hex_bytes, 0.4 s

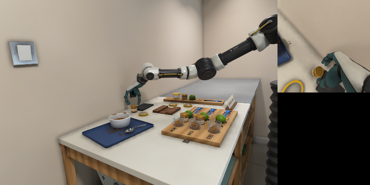R -52 256 1038, 0 100 0, -93 0 38, 51, tips 15 14 124, 24 80 125, 6 80 125, -9 40 66, -21 39 60. Base. Camera 316, -1 18 98, 100 7 0

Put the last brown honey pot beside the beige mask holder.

8227F68EE7F881981C778800800800800800800800800800800800800800800800800800800
